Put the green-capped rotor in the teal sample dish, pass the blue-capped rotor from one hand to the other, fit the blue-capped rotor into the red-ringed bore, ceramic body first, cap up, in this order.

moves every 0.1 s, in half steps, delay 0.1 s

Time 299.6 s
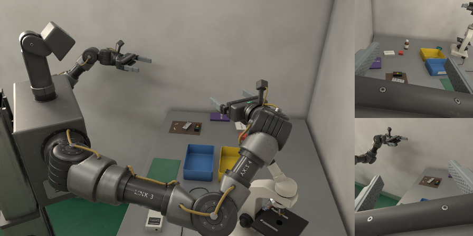C531 R535606466462507592593500538110e515632368 L455626593591507459459503409110e343657600

hold
R500496500 L500496500
R500488500e500488500 L500488500e500488500
R500474500e500474500 L500474500e500474500
R499460498e500460500 L500460500e500460500
R499450498e500452500 L499450498e501452502
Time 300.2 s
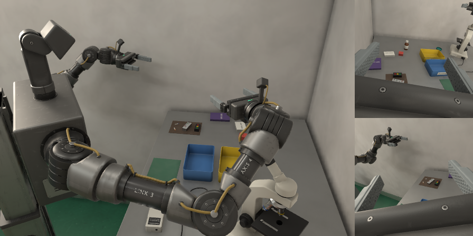C531 R535604466462507592593500538110e515630368 L455624593591507459459503409110e343655600

R500442500e501448502 L499442498e502448504
R500450500e501452502 L500450500e501452502
R500452500e501452502 L500452500e500452500
R500454500e500454500 L500454500e499452498
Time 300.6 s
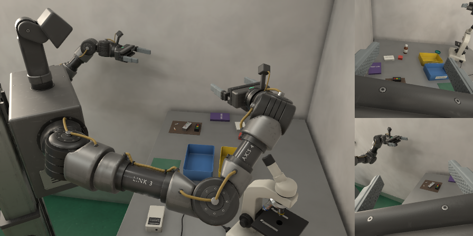C531 R535594466462507592593500538110e515621369 L455614593591507459459503409110e344645600

R500450500e500450500 L500450500e500450500
R500452500e499452498 L498452501e500452500
R500452500e499452498 L500452500e500452500
R500452500e500452500 L500452500e500452500
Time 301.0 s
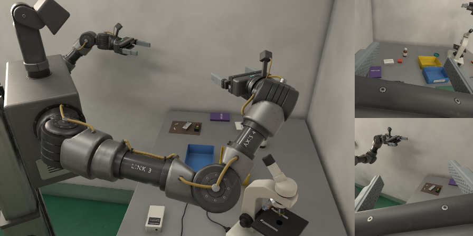C531 R535585466462507592593500538110e515611369 L455605593591507459459503409110e344636600

R499452498e500454500 L500452500e500454500
R499454498e500456500 L499454498e500456500
R500458500e500458500 L499456498e500458500
R500458500e500458500 L500458500e500458500
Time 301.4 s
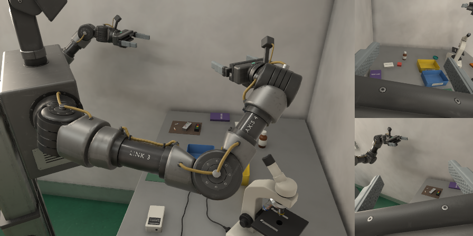C531 R535576466462507592593500538110e515602369 L455596593591507459459503409110e343627600

R500460500e500458500 L500460500e500458500
R500456500e500458500 L500458500e500458500
R500460500e500460500 L500460500e499460498
R500468500e498464496 L500468500e498464496
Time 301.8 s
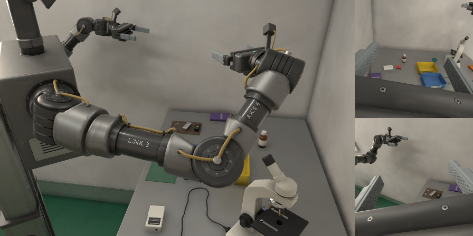C531 R535568466462507592593500538110e515594369 L455588593591507459459503409110e343619600

R500484500 L500482500e498476496
Le498494496
hold
R500498500
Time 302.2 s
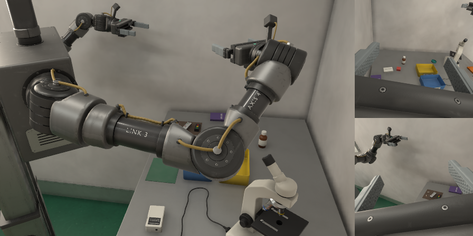C531 R535564466462507592593500538110e514590368 L455584593591507459459503409110e343614600

hold
hold
B500500502
B500500509
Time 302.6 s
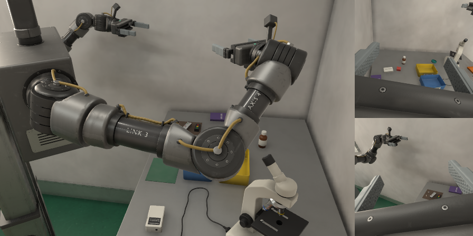C531 R535564466462507592593500538110e515590368 L455584593591507459459503409110e343614600

B500500522
R497500503 L496500502 B500500537
R496498506 B500500551
L494502505 B500500561
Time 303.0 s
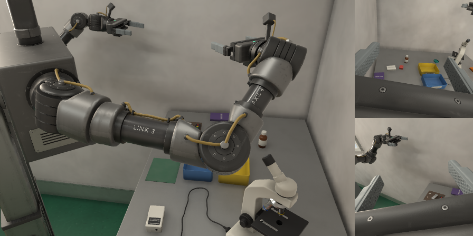C531 R534564474457507590590500543110e519590376 L447584596593507464464503407110e335614597

R498498505 B500500570
R499500503 B500500575
L497498499 B500500578
B500500578
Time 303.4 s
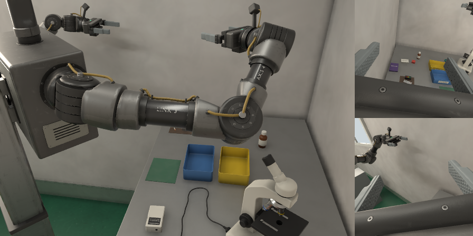C531 R526564504440507580580500560110e531590404 L417584607598507483483503402110e307615585

B500500574
B500500568
B500500561
L504498498 B500500550
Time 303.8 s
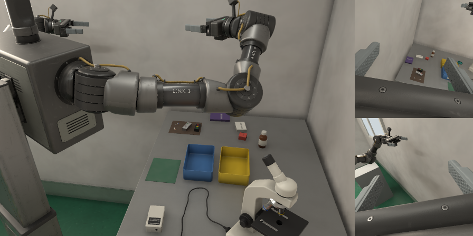C531 R511564534425507566566500575110e537590436 L382584611600507504504503400110e280615566

R503500497 B500500536
B500500522
R505500496 L505498498
R505500496
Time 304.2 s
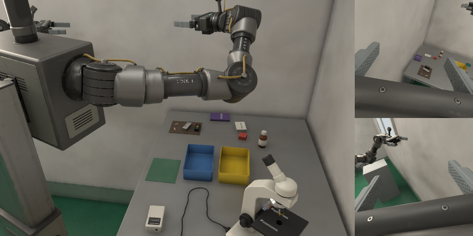C531 R500564548418507557557500582110e538590454 L364584610599507515515503401110e268615554

hold
L502500499
hold
hold
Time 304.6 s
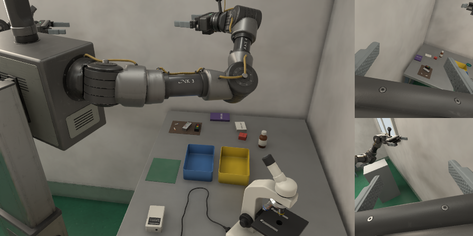C531 R501564547418507557557500582110e538590454 L365584609599507516515503401110e268615554

hold
hold
R501516502497506499460
R499534507496512500460
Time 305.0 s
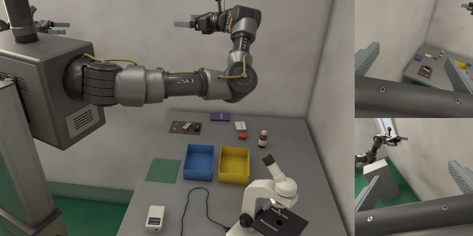C531 R501564547418507557557500582110e538590454 L364584609599507515515503401110e268615554

R498562514491522500460
R498584521488528497460
R500604524485536496460
R499616527485540496460
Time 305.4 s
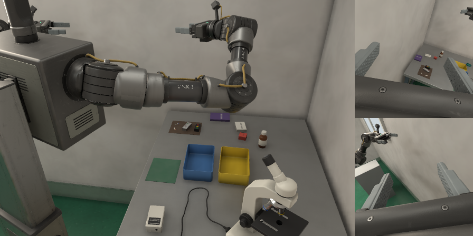C531 R500574550425511566566503575069e537597450 L365584609599507515515503401110e268615554

R499622527483542497466
R499624527483542497500
R498620525483542497500
R498624525482542495500
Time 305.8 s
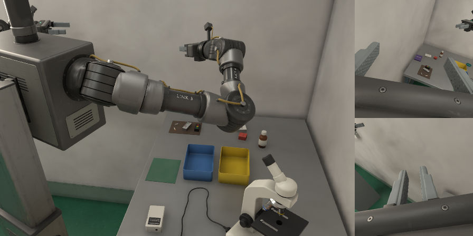C531 R500596555445521581584508554020e535610443 L365584609599507515515503401110e268615554

R500622524482542495500
R500622524483542497500
R499622522483542497500
R499624522482544495500
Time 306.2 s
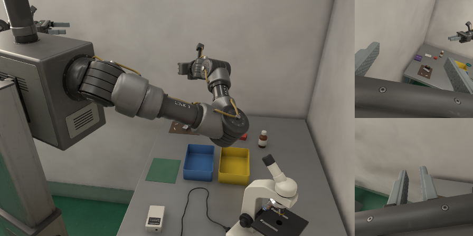C531 R500620560470532590595511528020e531621440 L365584609599507515515503401110e268615554

R501622522482544495500
R500624520483544497500
R500622520483542497500
R500622520482542495500
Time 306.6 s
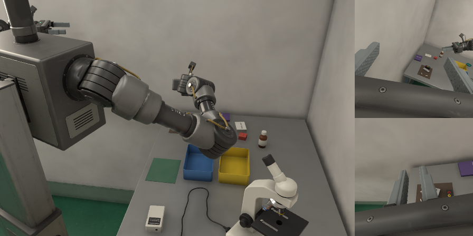C531 R500643564496542591600510499020e522634443 L365584609599507515515503401110e268615554

R498622521482542495500
R499622518482542495500
R499620518483542497500
R501620517483540497500
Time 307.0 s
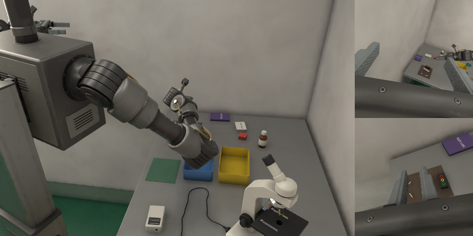C531 R500666568521552583596506472020e509647448 L365584609599507515515503401110e268615554

R505606520487530495500
R510588522491520495500
R512562521497510497500
R510540517
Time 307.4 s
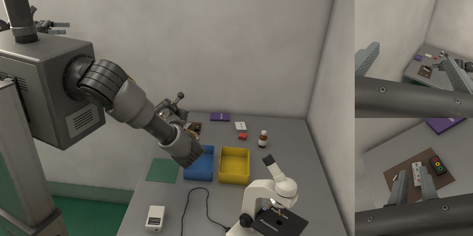C531 R501687571538559571588500452020e500652457 L364584609599507515515503401110e268615554

R507520510
hold
hold
hold
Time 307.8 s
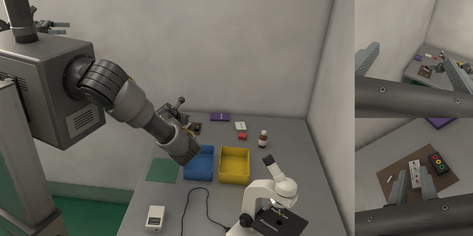C531 R502693573540559570587500451020e498652460 L365584609599507515515503401110e268615554

hold
R503506507
R509514516
R513524525
R514526527
R513524523
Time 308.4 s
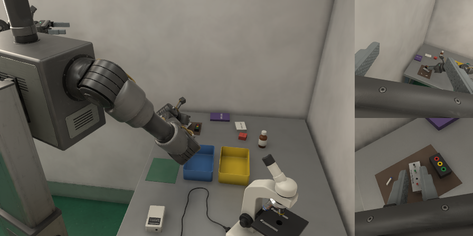C531 R503695576540559570587500451020e497652462 L365584609599507515515503401110e268615554

R510518517
R508514512
R506510508
R502506505
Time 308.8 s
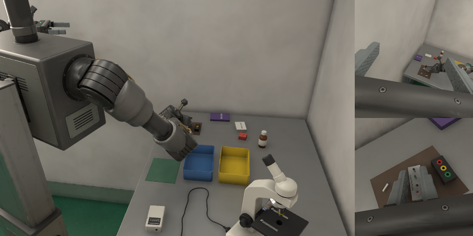C531 R505699580540559570587500451020e495652466 L365584609599507515515503401110e268615554

R501502502500500500480
hold
hold
hold
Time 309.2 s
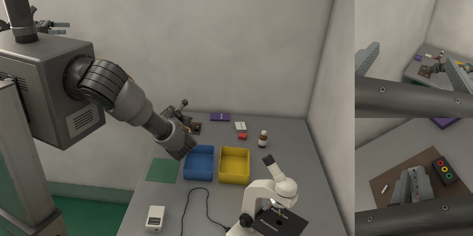C531 R506700580540559570587500451007e494652467 L365584609599507515515503401110e268615554

R500498500
R500486500e498502496
R502470499
R505450496500502500500
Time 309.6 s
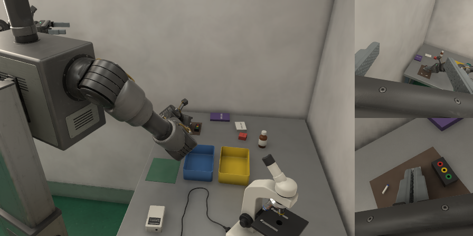C531 R506698580540559570587500451003e494652466 L365584609599507515515503401110e268615554

R514438487500506500500
R541442460500516500500
R569456429500526500500
R587470410500532500500
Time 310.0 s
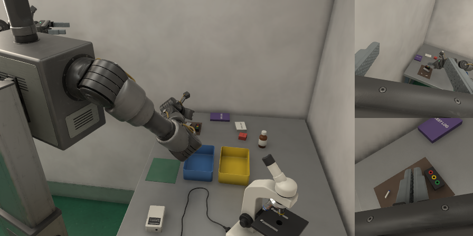C531 R511688576544559567584500445003e498650463 L364584610599507515515503401110e268615554

R591474406500534500500e536494440
R595476404500534500500
R593478405498534501500
R593476405500536500500
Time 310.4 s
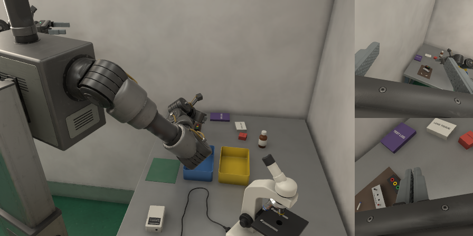C531 R528683558557559557570500429003e506649452 L365584609599507515515503401110e268615554

R592476403500536500500
R590478402498536501500
R589478401499536503500
R586482398499534503500e515492445
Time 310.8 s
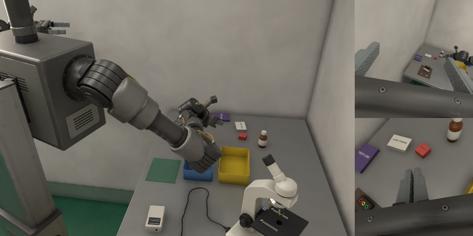C531 R545678539568560542552500414003e513645441 L365584609599507515515503401110e268615554

R580486396500532504500
R576492391498532505500
R574496387497532508500
R569504385498530510500
